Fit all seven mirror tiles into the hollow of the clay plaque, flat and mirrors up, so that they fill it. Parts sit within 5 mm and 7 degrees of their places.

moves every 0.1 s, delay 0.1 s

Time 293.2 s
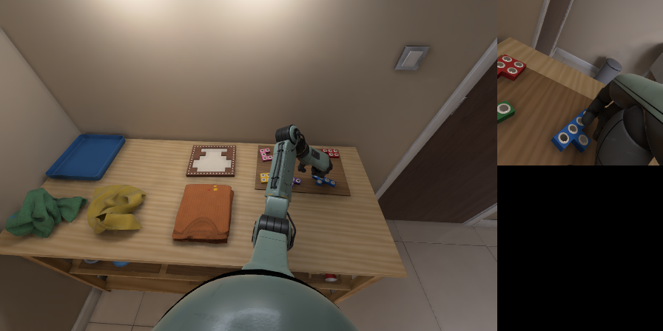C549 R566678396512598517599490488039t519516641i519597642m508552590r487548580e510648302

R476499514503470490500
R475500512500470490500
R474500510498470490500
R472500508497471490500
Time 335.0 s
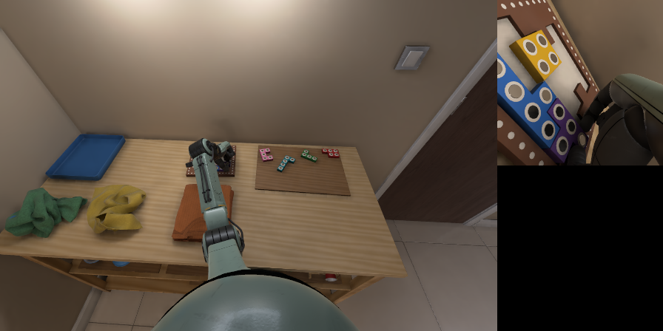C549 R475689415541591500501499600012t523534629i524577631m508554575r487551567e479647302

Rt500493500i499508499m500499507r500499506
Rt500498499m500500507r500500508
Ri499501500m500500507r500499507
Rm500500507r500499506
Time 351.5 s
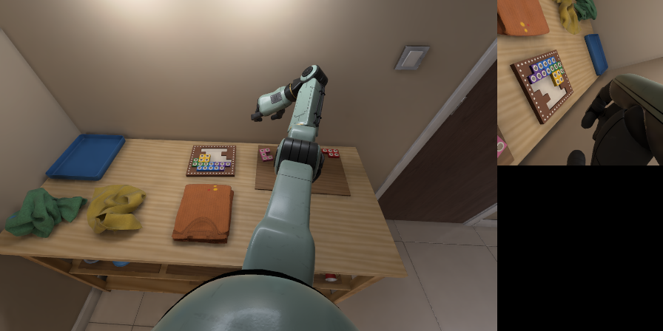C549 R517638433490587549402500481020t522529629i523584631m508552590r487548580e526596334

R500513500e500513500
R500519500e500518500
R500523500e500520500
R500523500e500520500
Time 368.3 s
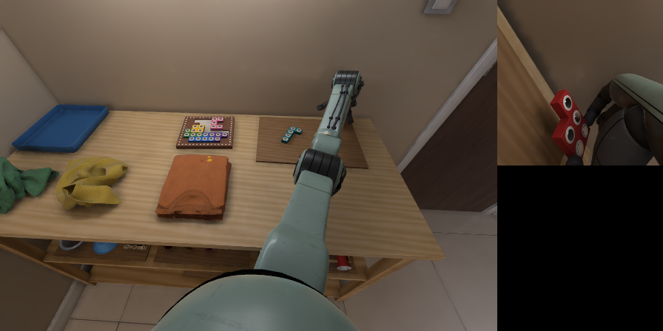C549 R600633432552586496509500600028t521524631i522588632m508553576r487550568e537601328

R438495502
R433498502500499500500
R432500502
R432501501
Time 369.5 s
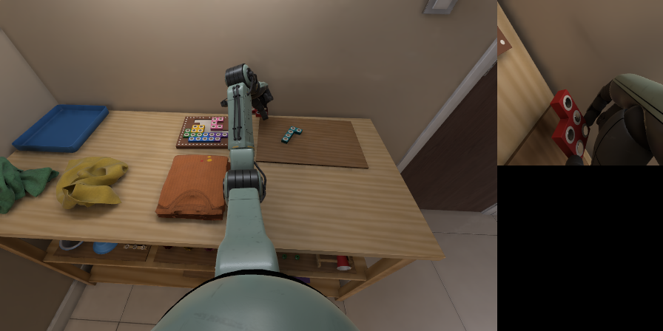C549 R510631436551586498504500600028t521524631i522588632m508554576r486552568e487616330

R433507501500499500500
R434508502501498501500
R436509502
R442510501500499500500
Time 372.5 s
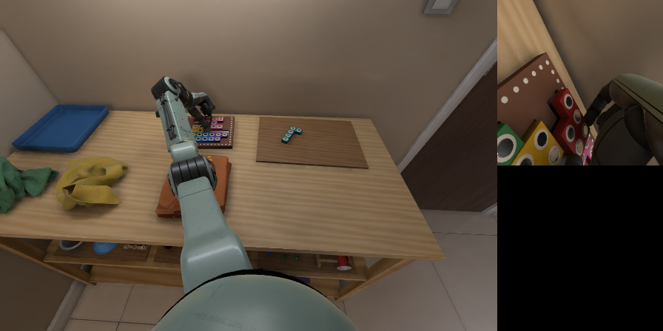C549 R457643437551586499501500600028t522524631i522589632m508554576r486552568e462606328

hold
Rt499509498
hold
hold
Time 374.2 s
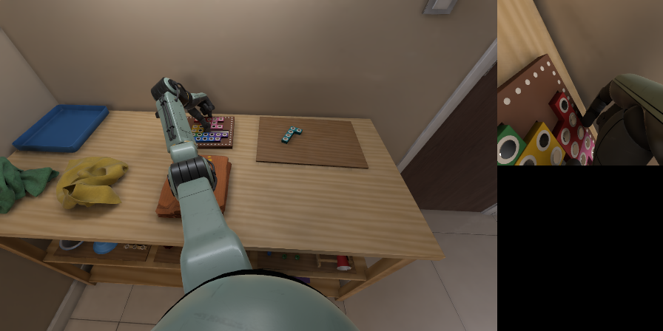C549 R456642437551586500501500600032t519522636i520591638m508554576r486552568e462606329

R500498500
R500495500i500501499
R500491500t500499499m500499503r500499502
R500487500t500498499i500501498m500498508r500497507
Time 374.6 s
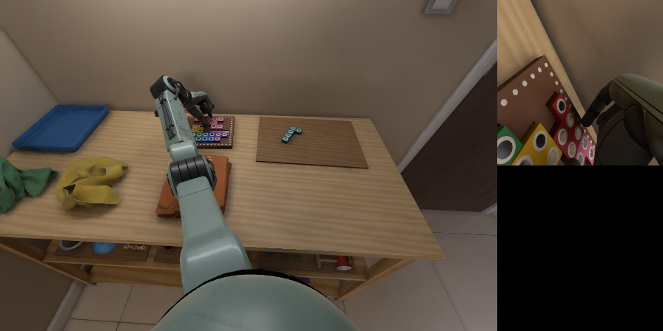C549 R456641437551586499501500600032t521522636i520592638m508554576r486552568e462605328

R500486500m500498509r501497508
R500488500t500498500i500501499m500499508r501498508
R500492500m500500506r500499505
R500495500i500501500r500500503
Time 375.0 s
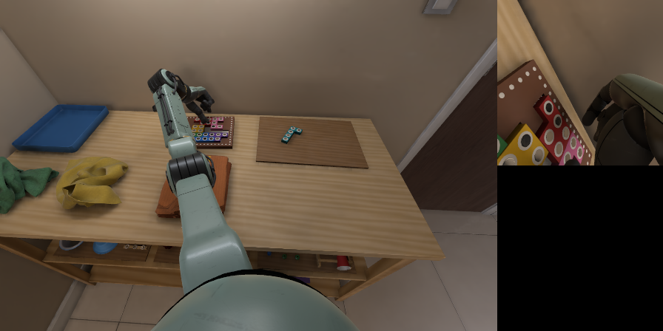C549 R456635437551586499501500600033t521520636i520593637m508552586r487549577e461603329

R500499500r500500502
R500502500m500501501
R500504500
R500504500
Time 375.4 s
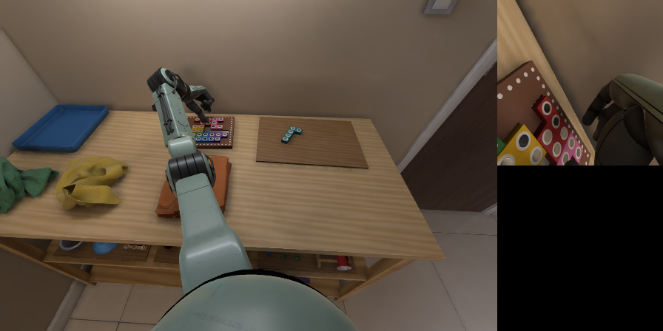C549 R456635437551586499501500600035t521519636i520594637m508552589r487548579e461603329

R500503500
hold
hold
hold
R500497500
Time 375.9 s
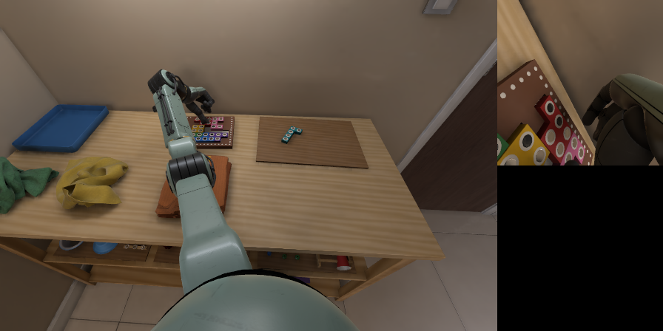C549 R456636437551586499501500600035t521519636i520594637m508553589r487548579e461603329

R500490500e501492499
R500481500e500484500
R500476499e500481500
R501480499e500482500
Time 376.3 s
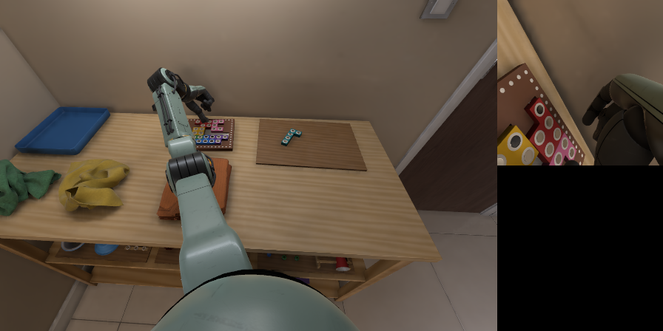C549 R456634437551586500501500600035t521519636i520594637m508553589r487548579e461603329

R500482500e500481500
R500483500e500482500
R500486500e500484499
Re501490499
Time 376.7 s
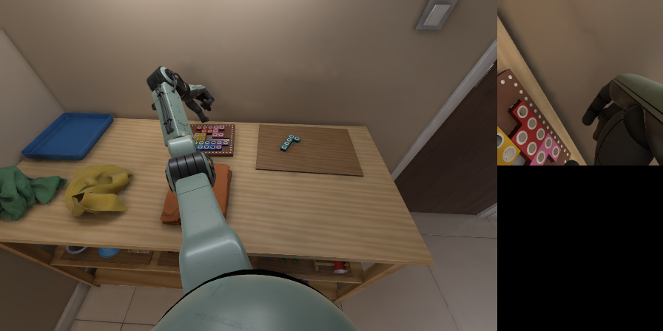C549 R456635437551586499501500600035t521519636i520594637m508553589r487548579e461603329

hold
hold
hold
hold
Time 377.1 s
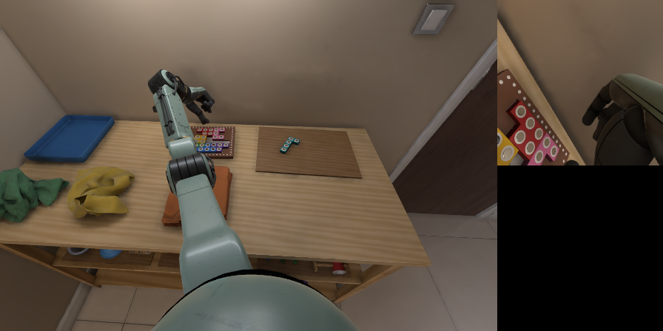C549 R456636437551586499501500600035t521519636i520594637m508553589r487548579e461603329

R501499500501500501500
R503499501503501502500
R508500502507504505500
R513500504511507510500
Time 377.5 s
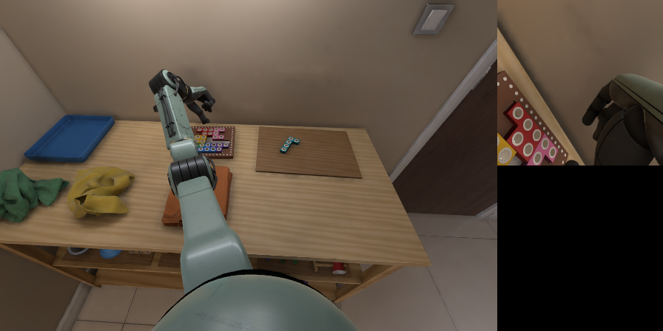C549 R457636438549587502502496600035t521519636i520594637m508553589r487548579e462605329

R521501505515511514500
R529500506518516517500
R535501506519520518500
R540501505518523517500
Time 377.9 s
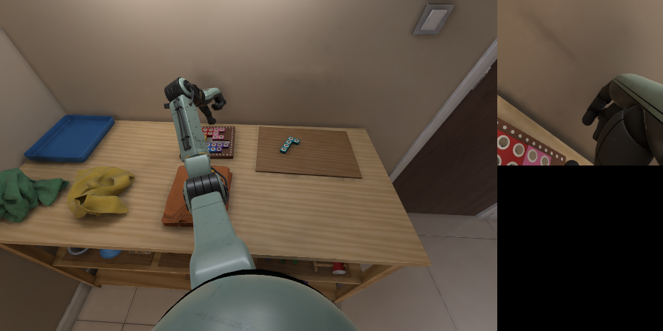C549 R466636440530594517525475594035t521519636i520594637m508553589r487548579e469618325

R542501503515525515500
R543501501512526513500
R544501498509527511500
R543500495506528510500
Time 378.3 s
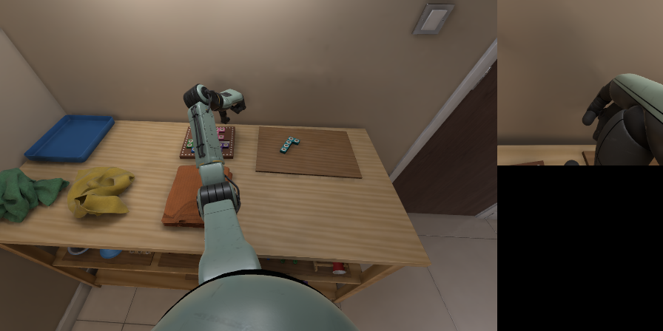C549 R487637441517594529568468565035t521519636i520594637m508553589r487548579e478624323

R544500493505528509500
R544500491505528509500
R545502488504528510500
R544504486503528510500
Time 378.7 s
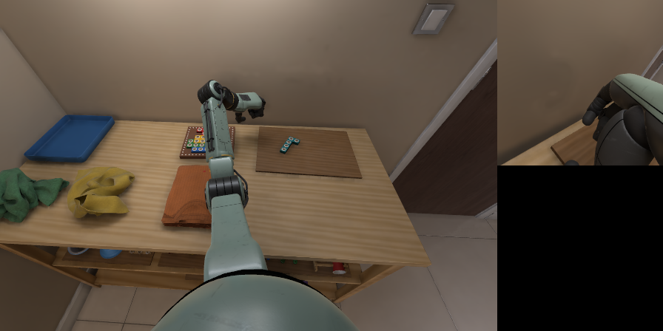C549 R506637437515594531593477528035t521519636i520594637m508553589r487548579e483620327

R543508482502528510500
R542511480501528509500
R541514478498528509500
R540516477495527509500
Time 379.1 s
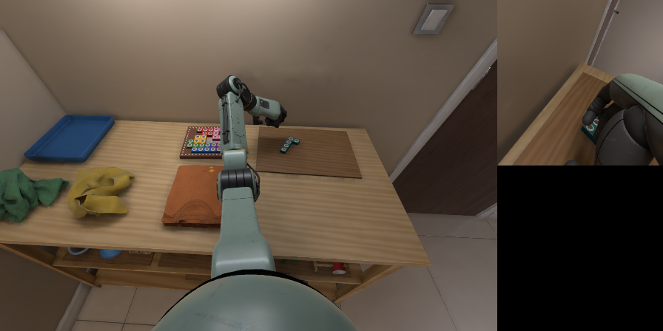C549 R525642428513595527598491485035t521519636i520594637m508553589r487548579e492615331

R535516477494525508500
R529515478493522507500
R522512482494516506500
R515508487495511505500
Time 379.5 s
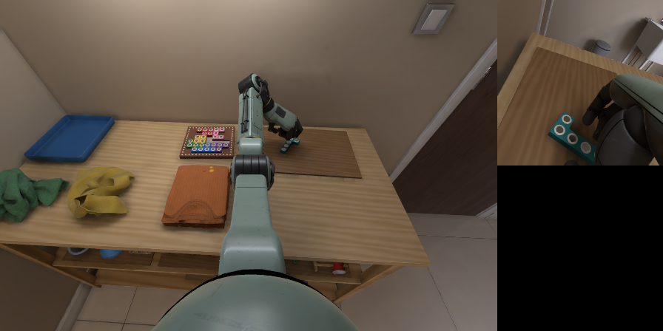C549 R537649419510598517590499456035t521519636i520594637m508553589r487548579e498608334

R508504493497507503500
R504501497498503501500
hold
R500500500
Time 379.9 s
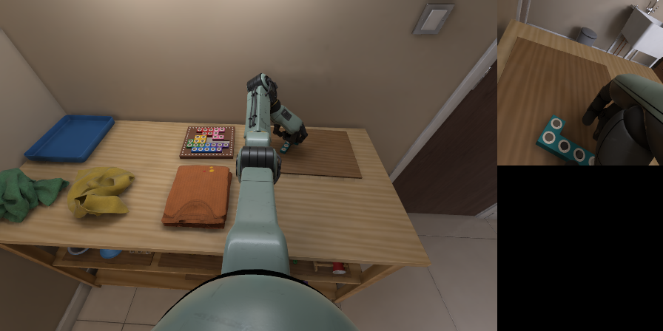C549 R540650416507599512586500448035t521519636i520594637m508553589r487548579e502603336

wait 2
R500501500t500501496i500498497
R499503500t501505493i501495493
R499506499
R499509499t501504497i501496497
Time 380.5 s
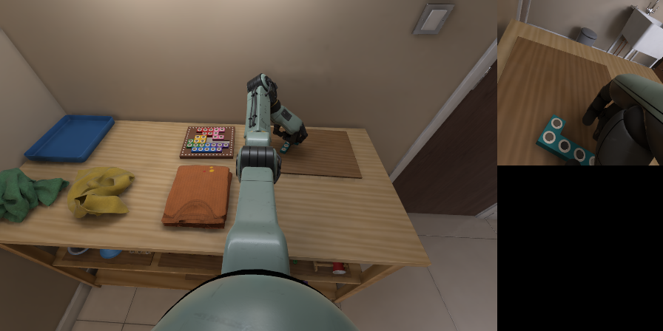C549 R540651416507599512586500449030t521522631i522590632m508553589r487548579e502603336

R499511499500501500500t501502499i501496500
R500511499t500502500i500495500
R500510500i500497500
R500510500t500503500
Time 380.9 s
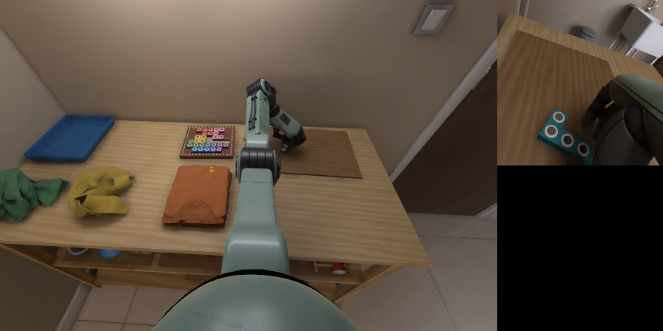C549 R540656416507599512585500448025t522525629i522585631m508553589r487548579e502604336

R500507500t500501499i500499499
R500503500t501503499i501496499m500500498r500500498
Rt500502500i500499500m500500501r500500501
R500500500t500501500i500499500m500499500r499500500
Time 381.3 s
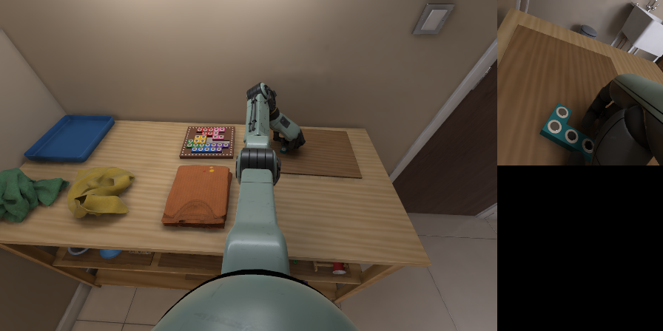C549 R540659416507599512585500448020t522528628i523582630m508553588r487549579e502604336

Ri500502500m500500501r500500501
hold
Rt500501500i500499500
R500500500t500504500i500496500
R500501500t500505500
Ri500496500
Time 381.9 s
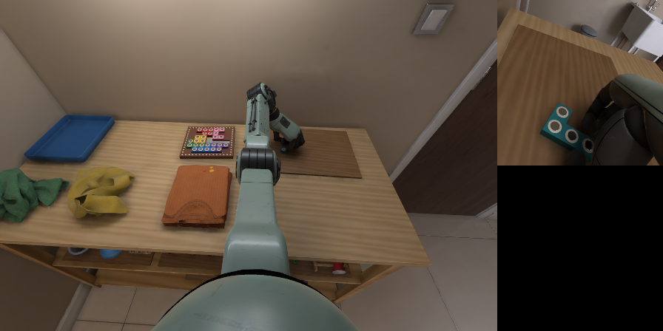C549 R540659416507599512585500448016t522531628i523580630m508553589r487548579e502604336

Rt500503500i500496500
Ri500496500
Rt500502500i500496500
Rt500503500i500496500
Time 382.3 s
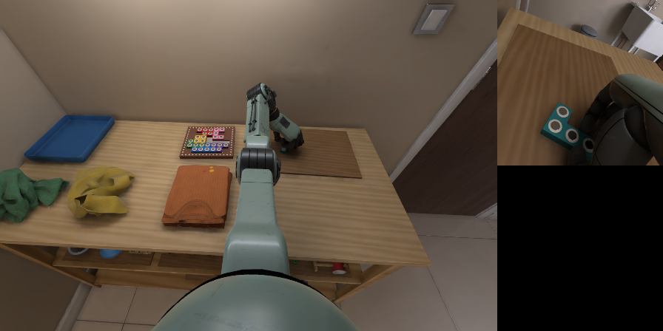C549 R540659416507599512585500448011t522535628i524576630m508553589r487548579e502604336

Rt500503500i500496500
R500499500t500499500i500500501
R500498500t501504498i501495498m500500499r500500499
R500496500t501510495i502490495m500500496r500500496
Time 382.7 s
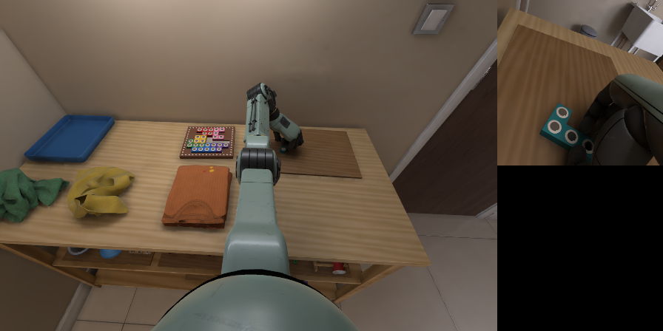C549 R540659416507599512585500448009t522535629i524574631m508553589r487548579e502604336

R500492500t502515493i503486492
R499487500500499500500m500500496r500500496
R498484500501498500500i502485492m500500496r500500497
R494483500502495500500t501515493m500500496r500500497
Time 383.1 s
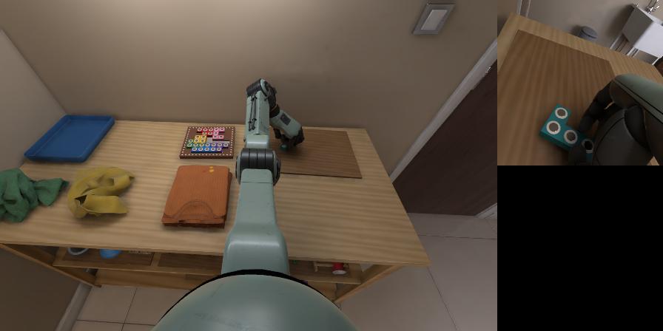C549 R540654416507599513586500449008t523536629i524574631m508553584r487549574e502605335

R490483500503492499500m500500496r500501497
R485486501504488498500i503485493m500500496r500501497
R481490500504485498500
R477494500505481497500m500500497r500501497
